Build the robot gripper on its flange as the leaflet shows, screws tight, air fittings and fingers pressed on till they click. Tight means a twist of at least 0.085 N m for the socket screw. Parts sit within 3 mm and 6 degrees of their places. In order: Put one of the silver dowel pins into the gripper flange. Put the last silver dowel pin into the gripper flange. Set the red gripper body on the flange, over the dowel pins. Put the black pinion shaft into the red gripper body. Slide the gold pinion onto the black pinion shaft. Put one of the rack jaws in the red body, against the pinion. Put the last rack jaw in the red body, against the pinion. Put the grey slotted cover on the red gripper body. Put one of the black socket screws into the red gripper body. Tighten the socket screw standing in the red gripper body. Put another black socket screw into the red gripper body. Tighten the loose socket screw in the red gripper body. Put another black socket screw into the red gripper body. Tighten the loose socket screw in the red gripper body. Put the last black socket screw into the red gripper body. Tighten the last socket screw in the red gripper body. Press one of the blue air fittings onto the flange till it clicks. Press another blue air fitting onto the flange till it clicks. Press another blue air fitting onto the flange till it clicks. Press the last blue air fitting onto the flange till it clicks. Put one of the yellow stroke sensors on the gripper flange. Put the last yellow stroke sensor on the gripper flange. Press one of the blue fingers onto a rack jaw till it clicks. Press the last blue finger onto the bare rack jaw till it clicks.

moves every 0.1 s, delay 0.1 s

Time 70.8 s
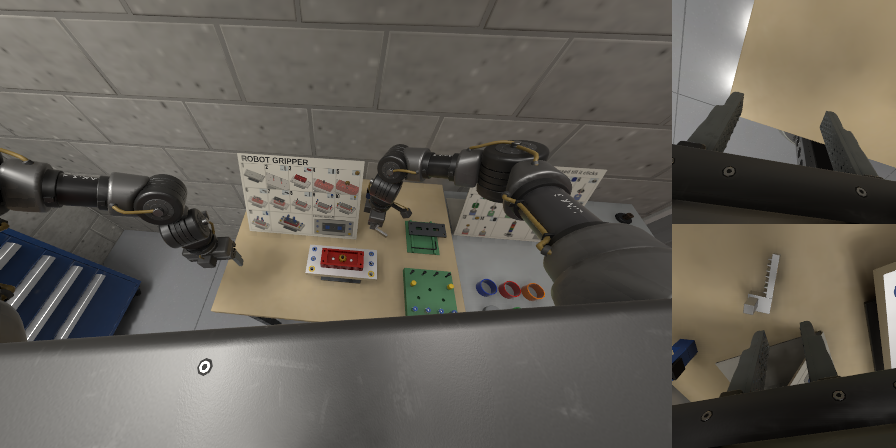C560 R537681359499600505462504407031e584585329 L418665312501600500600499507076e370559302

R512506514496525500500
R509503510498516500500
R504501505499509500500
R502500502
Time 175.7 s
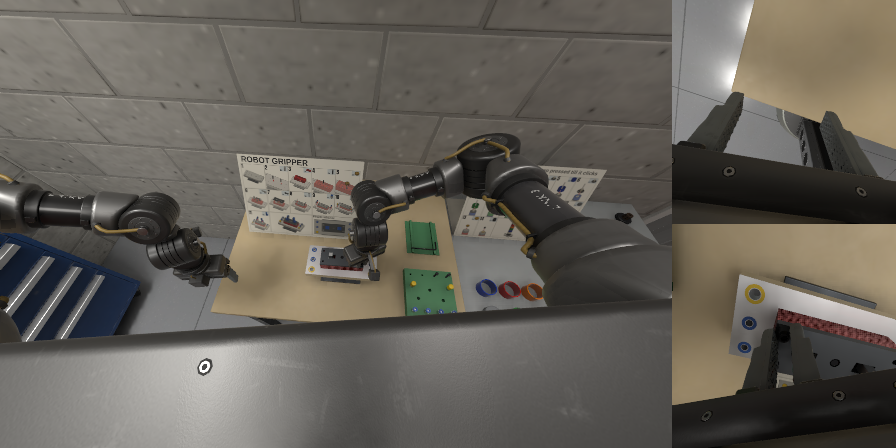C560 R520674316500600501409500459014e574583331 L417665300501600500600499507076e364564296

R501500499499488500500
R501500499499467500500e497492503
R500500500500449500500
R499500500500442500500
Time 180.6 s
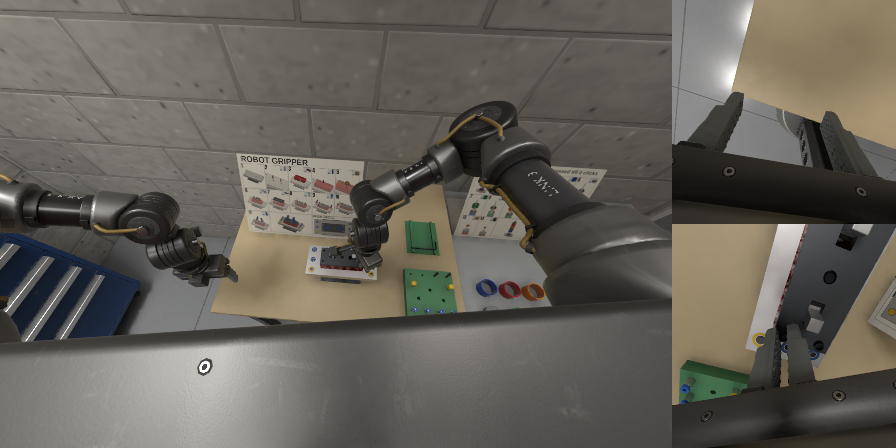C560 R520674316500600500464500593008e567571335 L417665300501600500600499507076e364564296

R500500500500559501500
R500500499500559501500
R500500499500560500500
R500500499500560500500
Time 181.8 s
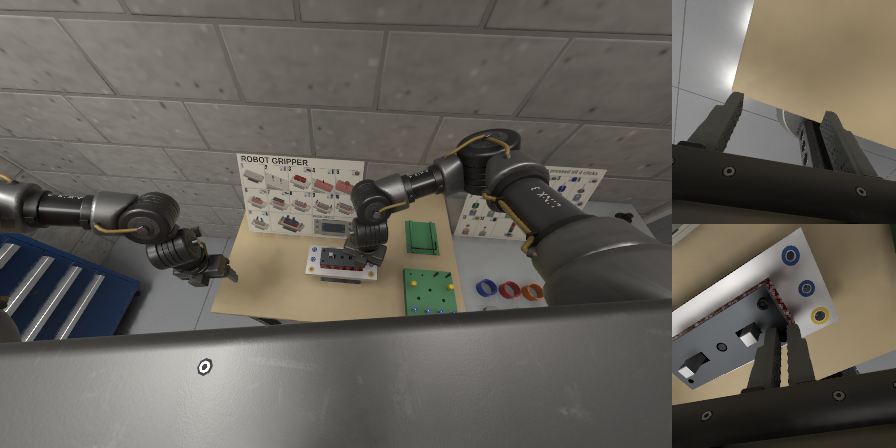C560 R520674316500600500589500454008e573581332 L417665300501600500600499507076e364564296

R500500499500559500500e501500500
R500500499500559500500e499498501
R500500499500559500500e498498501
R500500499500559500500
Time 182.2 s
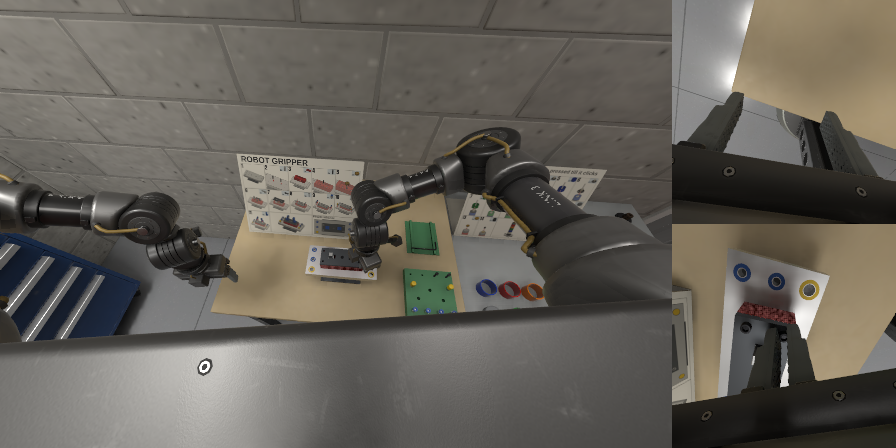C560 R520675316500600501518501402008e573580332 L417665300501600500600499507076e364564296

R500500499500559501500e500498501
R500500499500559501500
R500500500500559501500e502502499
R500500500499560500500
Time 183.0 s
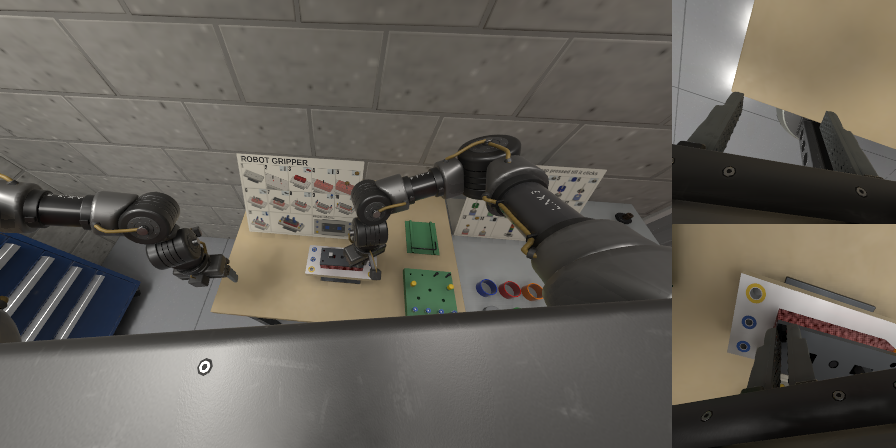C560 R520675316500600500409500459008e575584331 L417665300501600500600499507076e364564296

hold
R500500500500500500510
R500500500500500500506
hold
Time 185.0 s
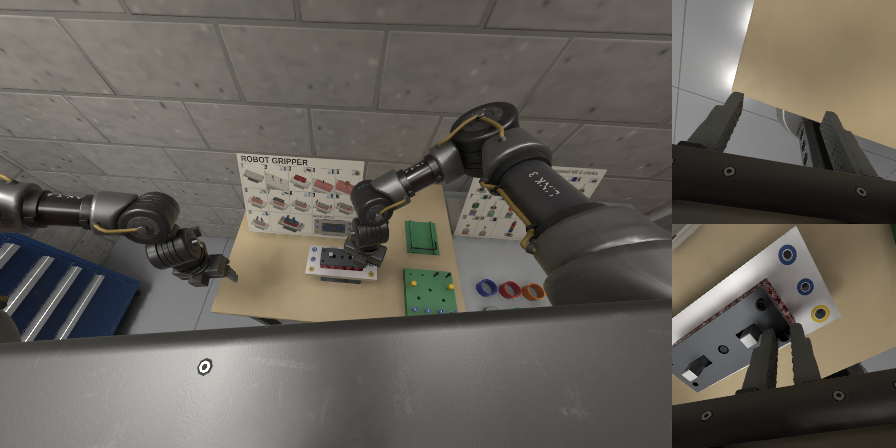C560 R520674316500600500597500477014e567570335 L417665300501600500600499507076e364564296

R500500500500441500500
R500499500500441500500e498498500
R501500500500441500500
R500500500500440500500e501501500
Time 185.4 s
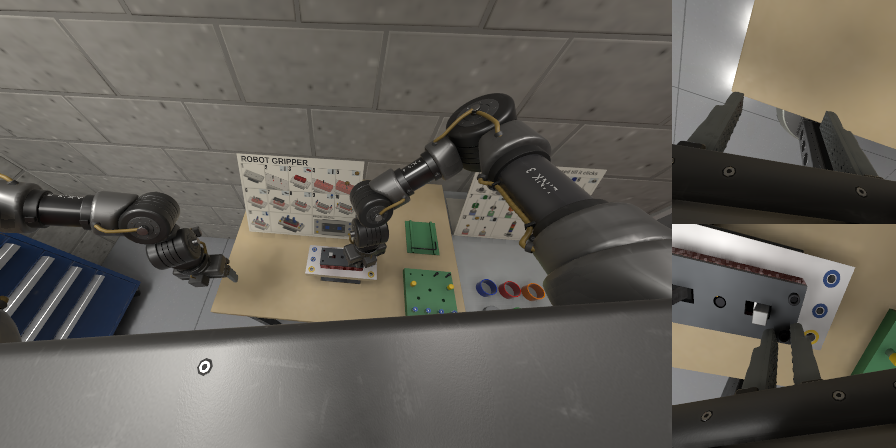C560 R520675316500600500584500554014e566568336 L417665300501600500600499507076e365564296

R500500500500440500500e500500500
R500500500500441500500
R500500500500441500500e501500500
R500500500500441500500
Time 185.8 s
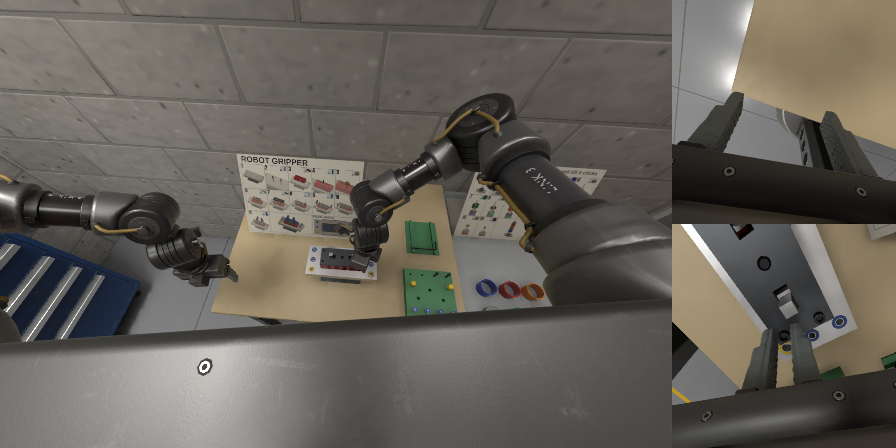C560 R520675316500600500518500598014e565568336 L417665300501600500600499507076e364564296

R500499500500441500500e500500500
R500499500500441500500e502501500
R500500500500441500500
R500500500500445500500e503504499
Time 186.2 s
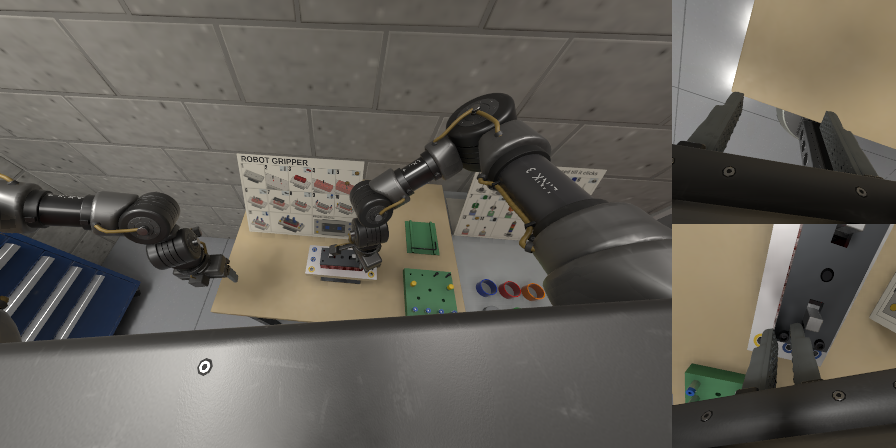C560 R520674316500600500442500581014e565568336 L417665300501600500600499507076e364564296

R500500500500464500500
R500500499500484500500
hold
hold
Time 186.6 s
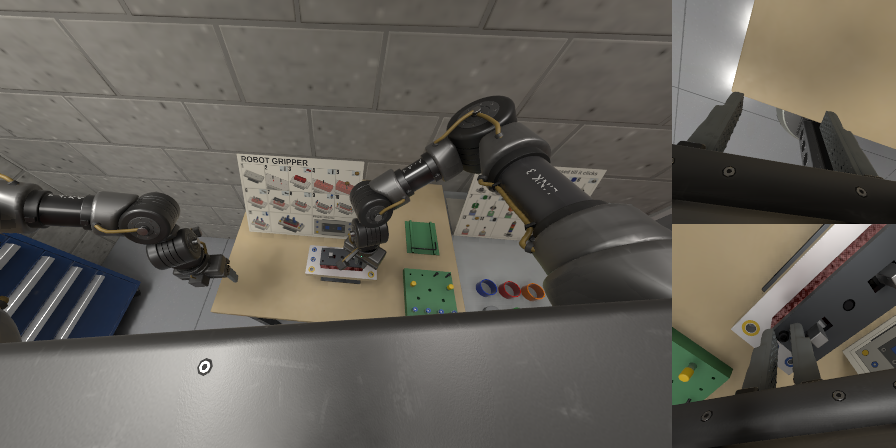C560 R520675316500600500418500558014e566569335 L417665300501600500600499507076e364564296

hold
R500500500500501500486
hold
hold
hold
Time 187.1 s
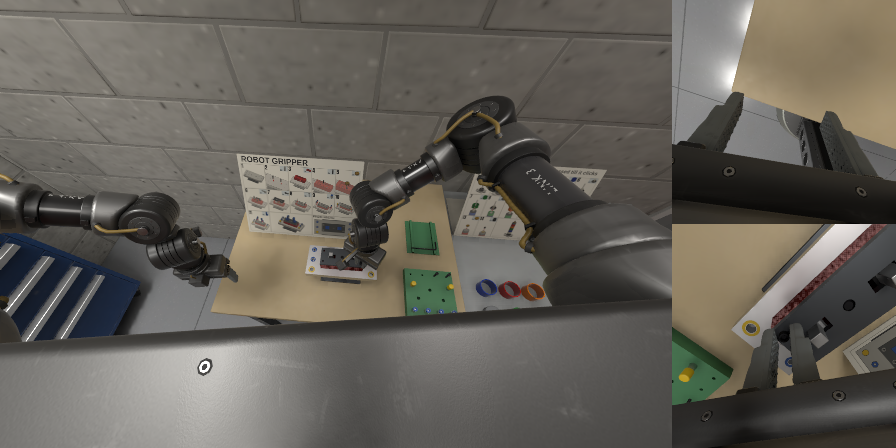C560 R520675316500600500419500559008e566569336 L417665300501600500600499507076e364564296

hold
hold
R501500500500512500500
R501500500500532500500
R501500500500549500500
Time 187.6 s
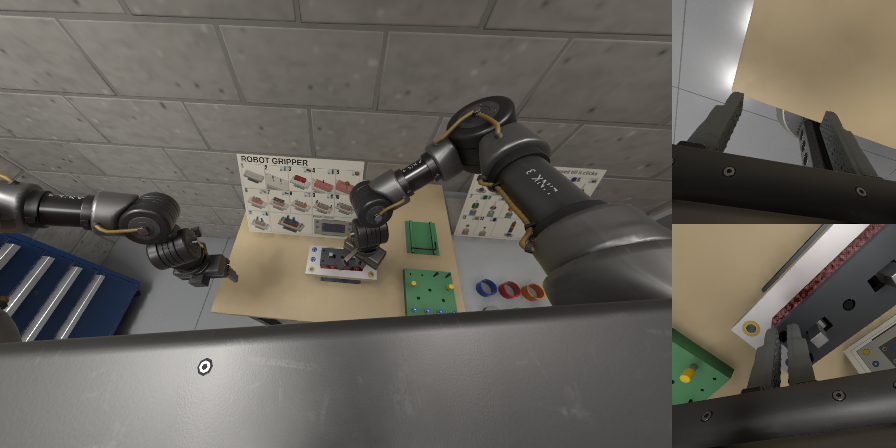C560 R520675316500600500425500567008e567570335 L417665300501600500600499507076e365564296

R501500500500556500500
R501500500500558500500
R501500500500558500500
R501500500500558500500
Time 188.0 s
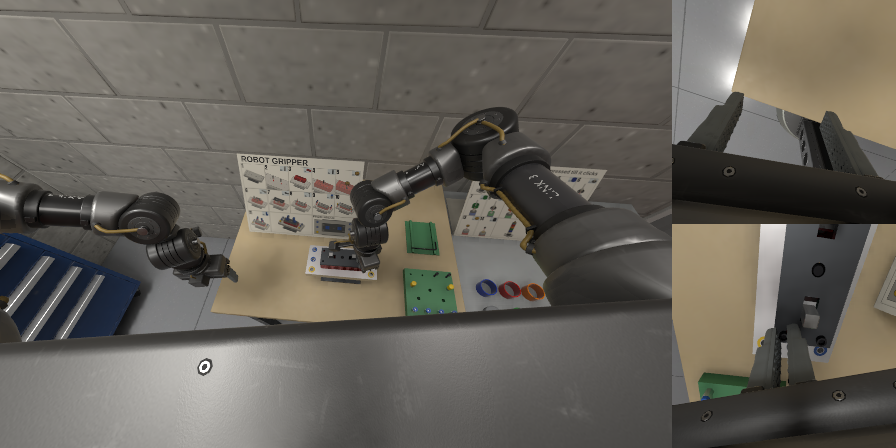C560 R520675316500600500491500600008e570575334 L417665300501600500600499507076e364564296

R501500499500558500500
R501500499500558500500
R501500499500557500500
R501500499500558500500e504508497
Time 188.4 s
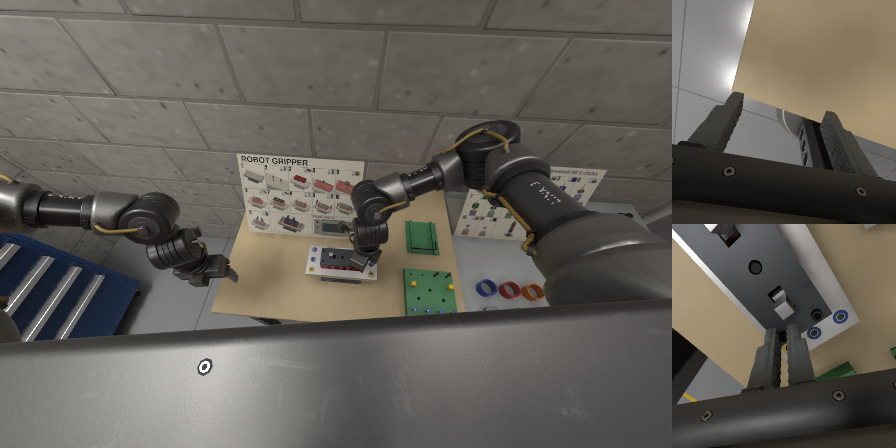C560 R520675316500600500564500577008e573580332 L417665300501600500600499507076e365564296

R500500499500558500500
R500500499500558500500e499498501
R500500499500557500500
R500500499500557500500e500500500
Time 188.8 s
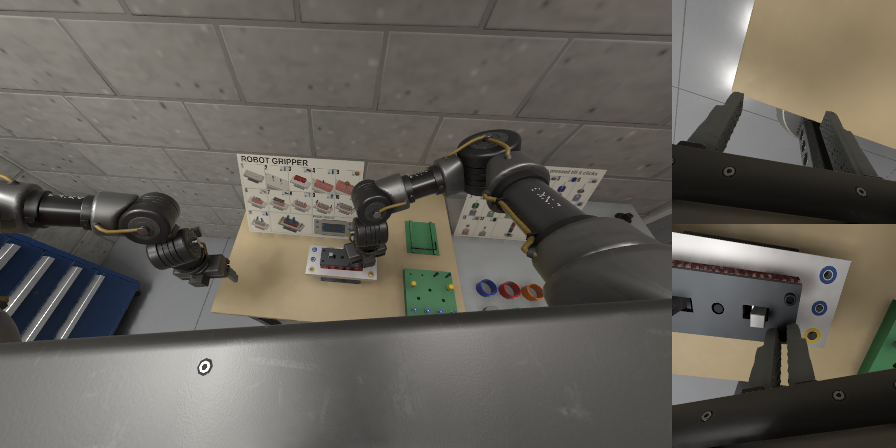C560 R520675316500600500600500508008e573581332 L417665300501600500600499507076e364564296

R500500499500557500500e498498501
R500500499500557500500
R500500499500558500500e502504499
R500499499500558501500e500499500
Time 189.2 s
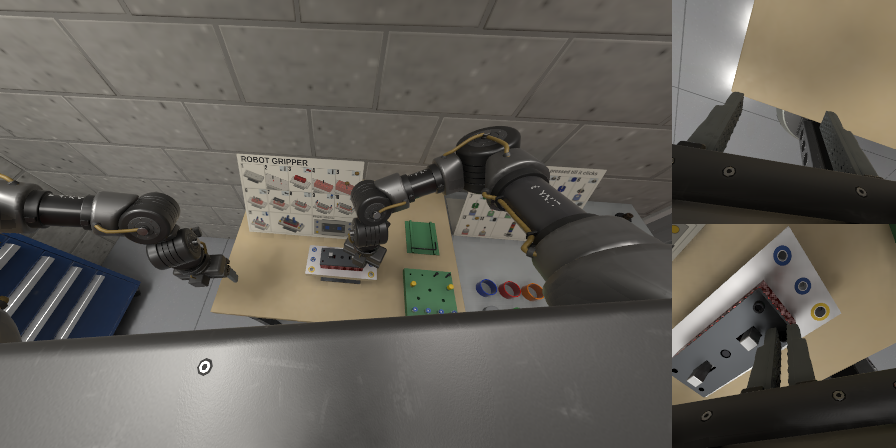C560 R520675316500600500577500436008e573581332 L417665300501600500600499507076e364564296

R500499499500558501500e499496501
R500499499500546500500
R500499499500526500500
hold
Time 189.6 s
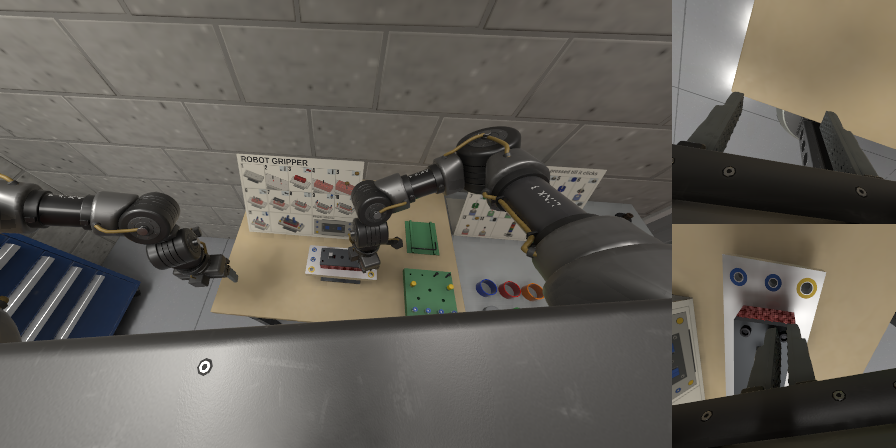C560 R520675316500600501519501402008e573581332 L417665300501600500600499507076e364564296

hold
hold
R500499499500523500500e500500500
R500499499500546500500e498496502
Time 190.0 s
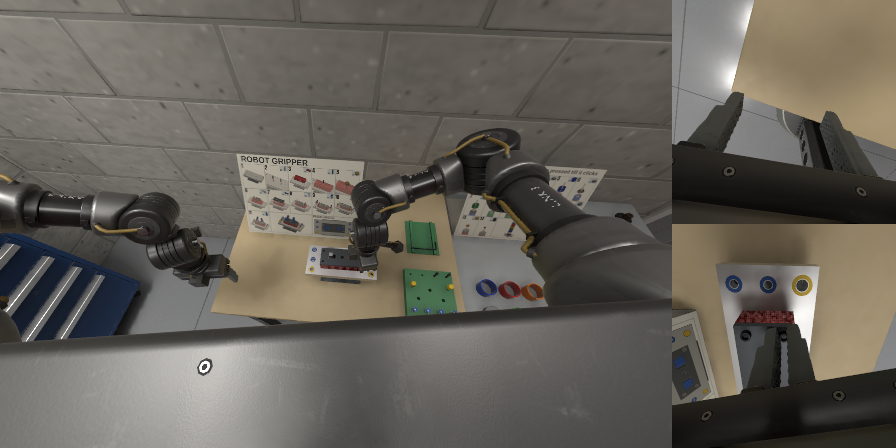C560 R520675316500600501515501401008e573581332 L417665300501600500600499507076e364564296

R500499499500560501500
R500499500500556501500e503503499
R500499500499538500500
R500500500499517500500
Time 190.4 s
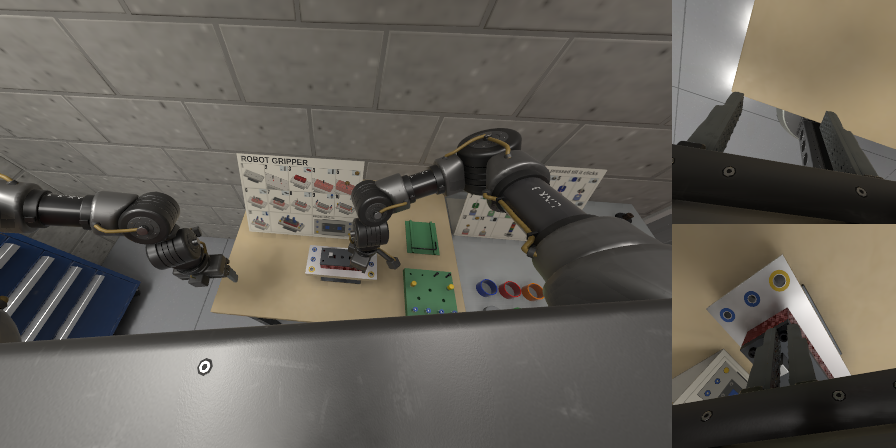C560 R520674316500600501451501413009e574581332 L417665300501600500600499507076e364564296

hold
hold
R500500500500521500500e498496501
R500500500500539500500e497495502
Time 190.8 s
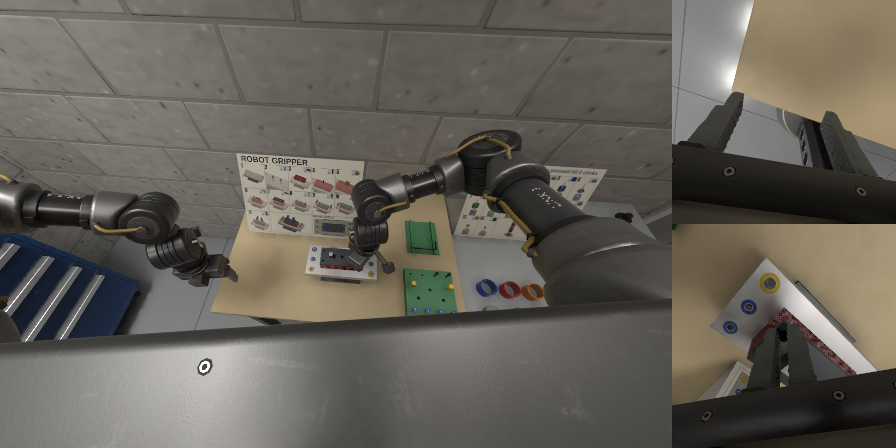C560 R520674316500600500437500422009e573581332 L417665300501600500600499507076e364564296

R500500500500534500500
hold
hold
hold
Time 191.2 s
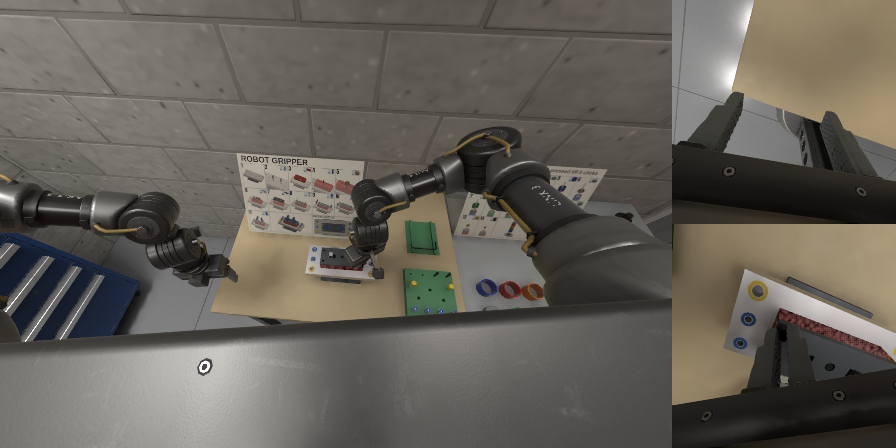C560 R520674316500600500414500450008e573580332 L417665300501600500600499507076e364563296

R500500499500510500500
R500500499500518500500
R500500500500516500500
hold
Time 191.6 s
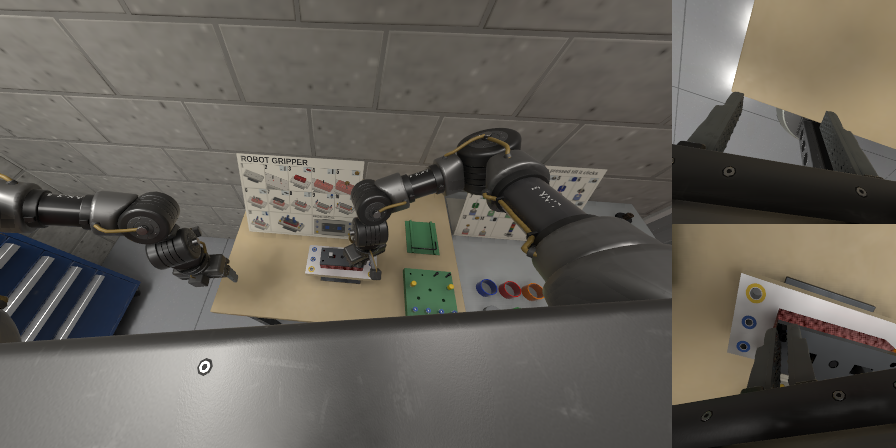C560 R520674316500600500407500463008e573581332 L417665300501600500600499507076e364563296

hold
hold
R500500500500500500510
R500500500500500500505
hold
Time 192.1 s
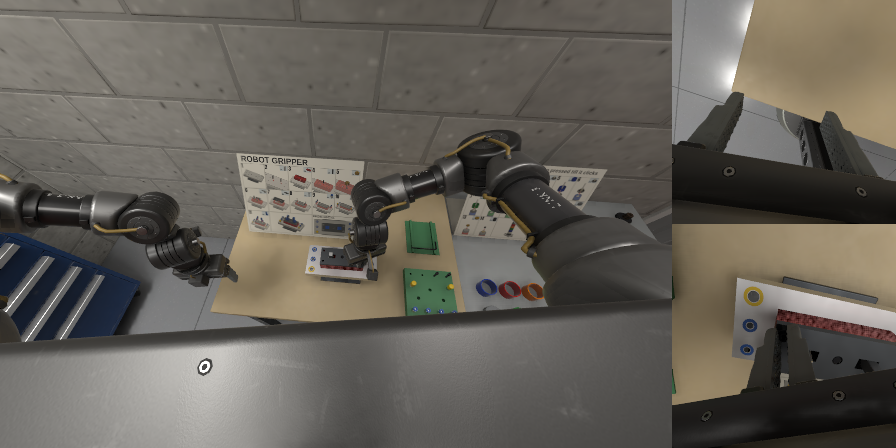C560 R520674316500600500406500465008e574581332 L417665300501600500600499507076e364564296

hold
R500500500500490500500
R500500500500471500500e497494502
R500499500500456500500
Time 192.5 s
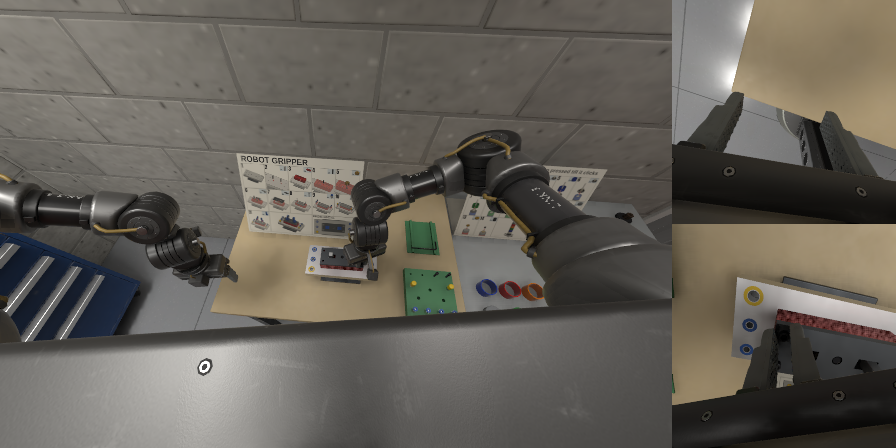C560 R520674316500600500410500457013e573581332 L417665300501600500600499507076e364563296

R500499499500450500500
R500500499500449500500e495489504
R501500500500449500500
R500500500500449500500
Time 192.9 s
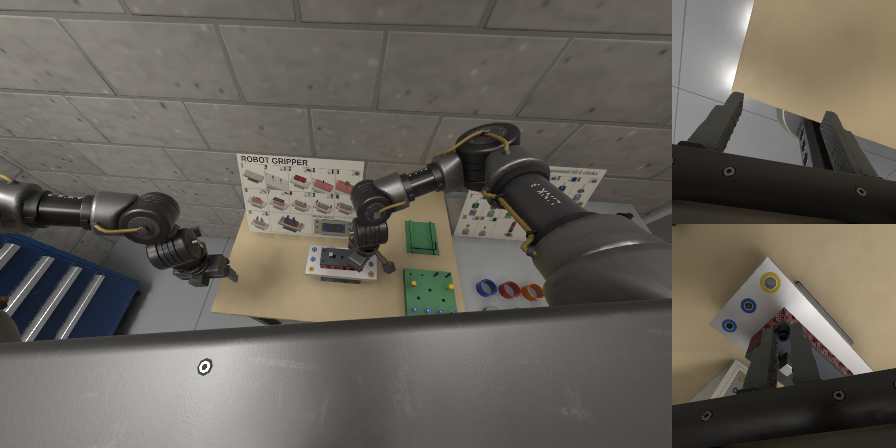C560 R520675315500600500456500410013e571577333 L417665300501600500600499507076e364564296

R500499500500449500500
R500500500500449500500e494490503
R500500500500448500500
R500500500500448500500
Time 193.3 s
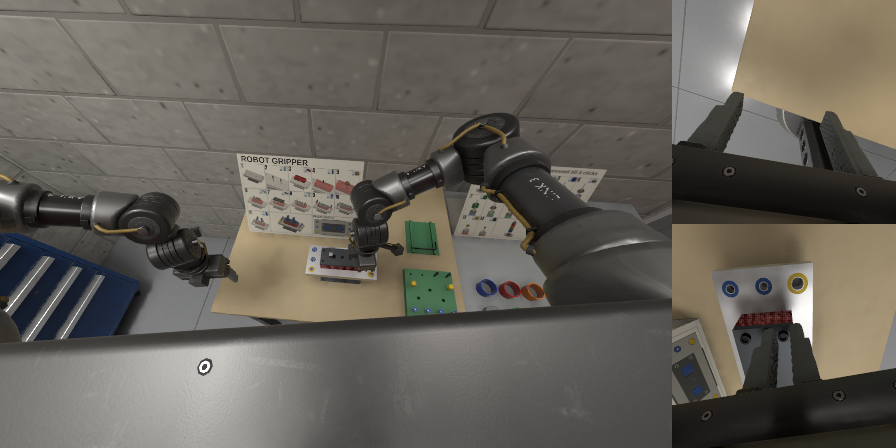C560 R520675316500600500524500403013e569573334 L417665300500600500600499507076e364564296

R500500500500449500500e493489503
R500499500500459500500
R501499500500478500500
R501500500500493500500
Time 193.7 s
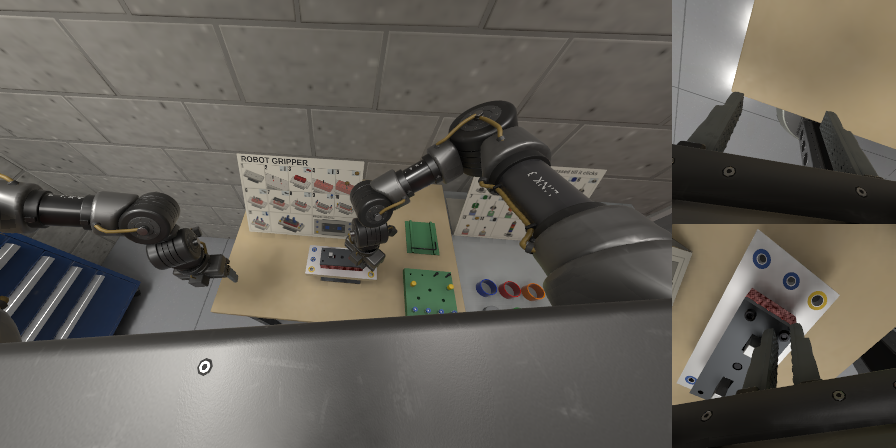C560 R520674315500600500575500434013e567570335 L417665300501600500600499507076e364564296

hold
R500500500
R500500500500500500486
hold
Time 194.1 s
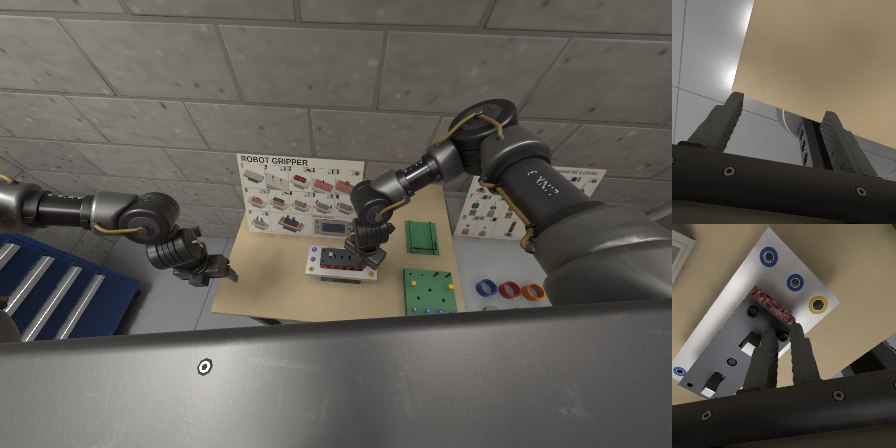C560 R520675316500600500577500436013e567570335 L417665300501600500600499507076e364564296

hold
hold
R500500500500504500500
R500500500500522500500
